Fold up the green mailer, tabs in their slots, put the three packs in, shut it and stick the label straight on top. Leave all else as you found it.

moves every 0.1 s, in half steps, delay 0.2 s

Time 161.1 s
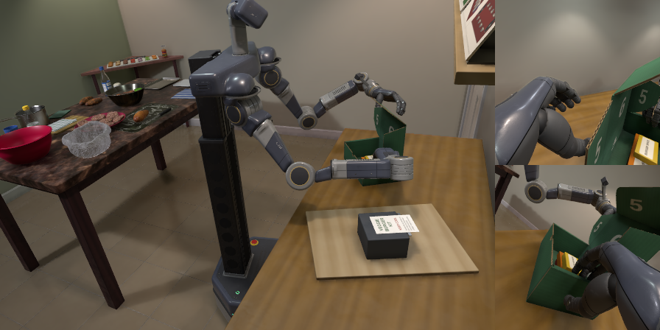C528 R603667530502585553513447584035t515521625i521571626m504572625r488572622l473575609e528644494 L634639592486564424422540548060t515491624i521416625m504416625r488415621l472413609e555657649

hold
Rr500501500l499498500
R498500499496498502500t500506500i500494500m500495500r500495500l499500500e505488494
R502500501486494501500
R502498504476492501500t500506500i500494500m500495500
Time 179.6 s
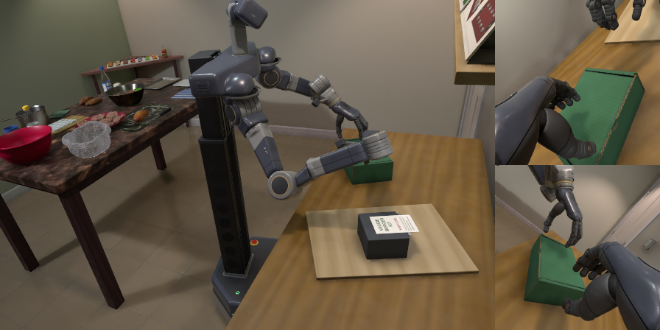C528 R585639514512589544532455583046t515516625i521577626m504577626r487578622l473580609e511645483 L589647567509599493423511563070t515496624i521411626m504410625r487410622l473408608e576630659

R427448450492528501500e442496479 L510480490500530500500
R430450450492528501500e434484470
R430448450493530502500e431476467 L500496500499504502500
R430448450493530502500e426468468
R437454456493524502500e438470475
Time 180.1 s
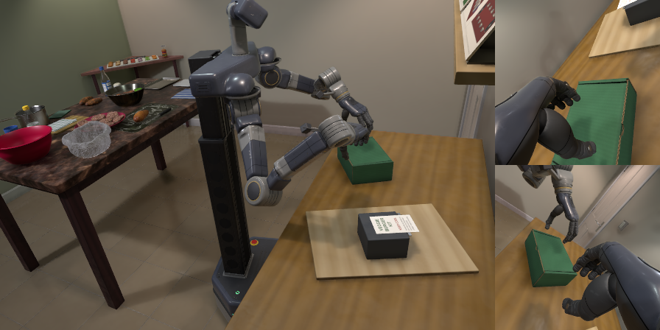C528 R564624498522592531557462572046t515516625i521577626m504577626r487578622l473580609e493643476 L591643565506599492437510577070t515496624i521411626m504410625r487410622l473408608e577627661

R464474478496514502500
hold
hold
hold
hold
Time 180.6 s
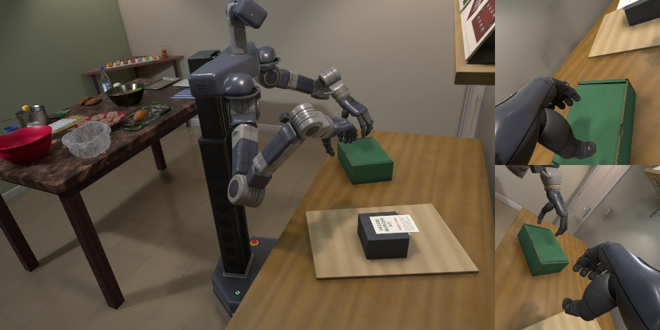C528 R558619493524593527564464568046t515516625i521577626m504577626r487578622l473580609e485639473 L592643565506599492437510577070t515496624i521411626m504410625r487410622l473408608e576627661

R496500502
hold
L497500503
L497500503
hold
hold
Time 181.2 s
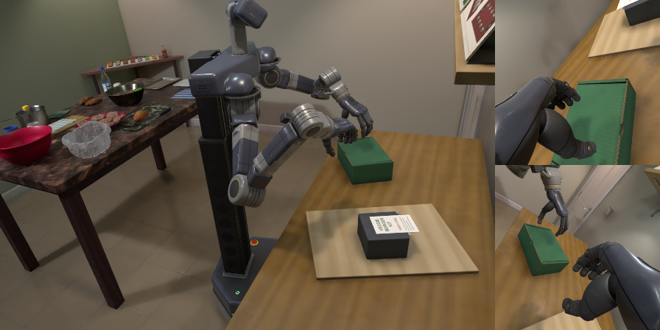C528 R558619493524593527564464568046t515516625i521577626m504577626r487578622l473580609e485639473 L591643565506599492437510577070t515496624i521411626m504410625r487410622l473408608e576627661

B500500499
B501498494
B501496485
B502494474
B503492464
B504489456
B504487448
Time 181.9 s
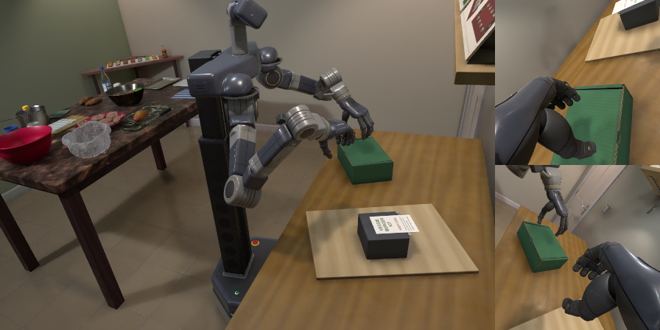C528 R551619485526593525569464563046t515516625i521577626m504577626r487578622l473580609e476639470 L589643555506599491442510581070t515496624i521411626m504410625r487410622l473408608e582627651

B504485441
B504484434
B505483429
B505482425
B505480422
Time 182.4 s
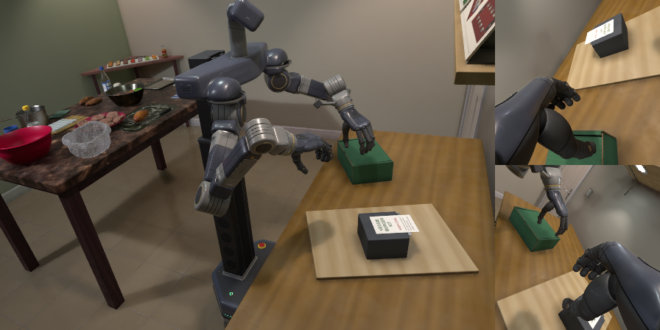C528 R525619463531593519581464546046t515516625i521577626m504577626r487578622l473580609e449639466 L578643522504599490462510592070t515496624i521411626m504410625r487410622l473408608e593627618

B505480420
B506480420
R497498503 B505481420
B505481422
B505482425
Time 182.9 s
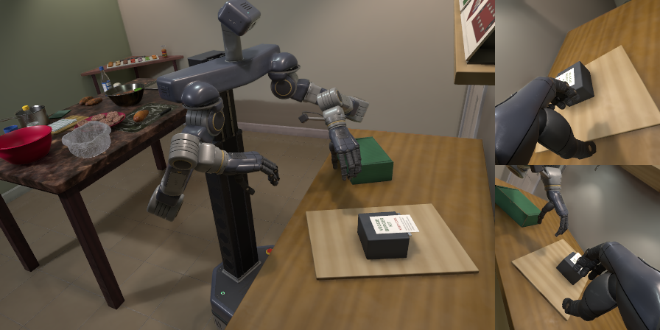C528 R488619446535593510591464522046t515516625i521577626m504577626r487578622l473580609e413640470 L555643488501599490489510599070t515496624i521411626m504410625r487410622l473408608e595627572

B505482430
B504484435
B504486442
B504488449
B504489457
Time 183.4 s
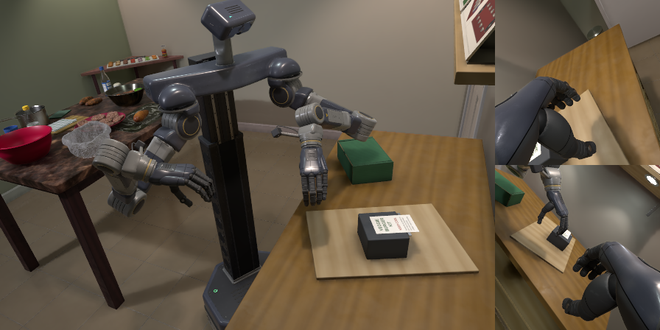C528 R449619439536593500593464497046t515516625i521577626m504577626r487578622l473580609e384640482 L525643462498600490515510598070t515496624i521411626m504410625r487410622l473408608e586627534

B503492465
B502494475
B501496485
hold
hold
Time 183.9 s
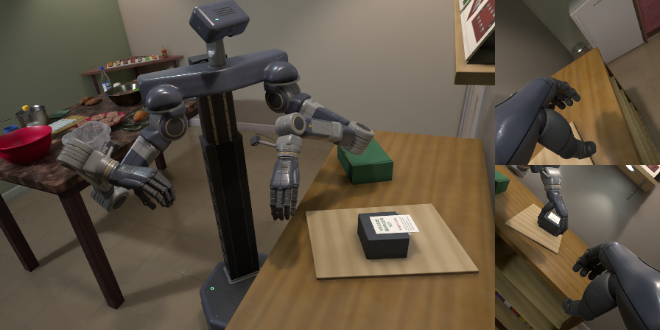C528 R429619440536593495592464485046t515516625i521577626m504577626r487578622l473580609e372639490 L507643452497599490528510595070t515496624i521411626m504410625r487410622l473408608e579627518

hold
hold
hold
hold
Le506488499
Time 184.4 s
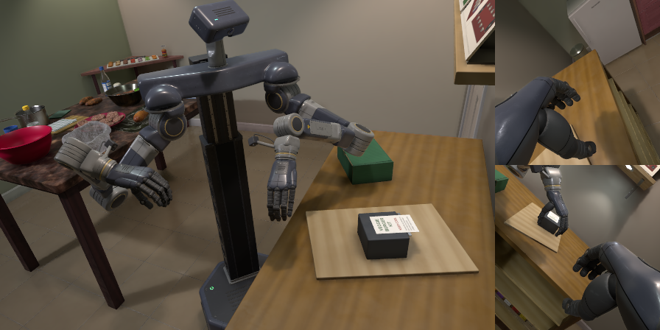C528 R429619440536593495592464484046t515516625i521577626m504577626r487578622l473580609e372639490 L507643452497599490529510595070t515496624i521411626m504410625r487410622l473408608e579627518

Le516470500
Le518458500
Le517464501
hold
hold
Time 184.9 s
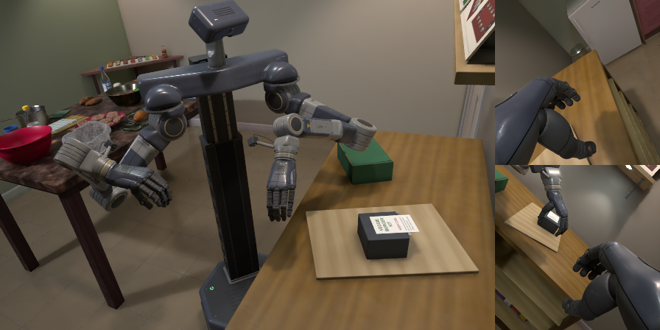C528 R429619440536593495592464484046t515516625i521577626m504577626r487578622l473580609e372639490 L507643452497599490529510595070t515496624i521411626m504410625r487410622l473408608e582620518

Rt500499500i500501500m500501500r500501500l500501500 L545494514493506502500t500499500m500502500r500502500l500501501
Rt500491500i500510500m500510500r500509500l500509500 L591492525486512504500t500490500i500508500m500510500r500510500l500510501
Rt500482500i500518500m500518500r500518500l500516497 L610492530484514507500t500488500i500510500m500512500r500512500l500512501e542534641
Rt500477500i500522500m500522500r500522500l500518494 L608492529484514507500i500509500m500505500r500505500l500506500e525530637
Rl500511495 L604492528482514506500t500497500i500503500m500504500r500504500l500503500e507526624
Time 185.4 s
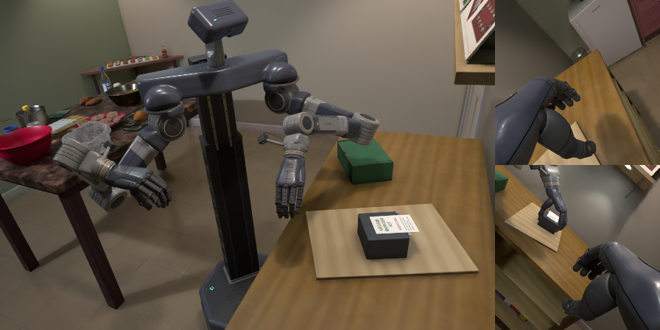C528 R429619440536593495592464484063t515508625i521586626m503586626r487587622l472590609e371639490 L522642455493598483535518592056t515489625i521417626m504419626r487418622l473417609e590625537

Rl499507497 L603492525483514504500t500501500m500501500
L603492525483514504500t500491499i500505499m500505499
Rl499504498 L605492527483514504500t500498500i500502500m500501500
L605494527483514504500t500490499i500506499m500503499
L605494527485514503500t500503500i500499500m500499500
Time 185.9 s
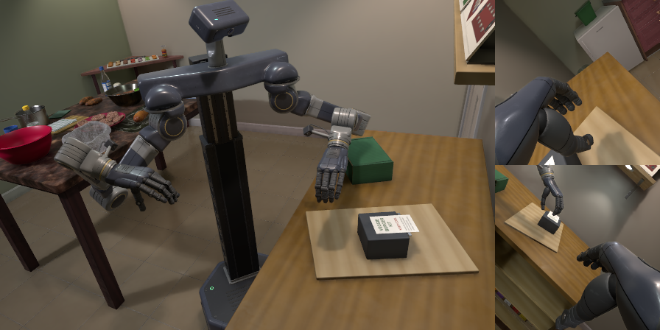C528 R429619440536593495592464484095t515492624i521602626m503601626r487602622l472600605e372639490 L547640461485594470544533584044t515482624i521423625m504423625r488422622l473420609e588633566

L605494527485516503500i500499500e486514520
L602494527483516504500e495504509
L602492527483514504500
L603492525485514503500
L599496521485514503500
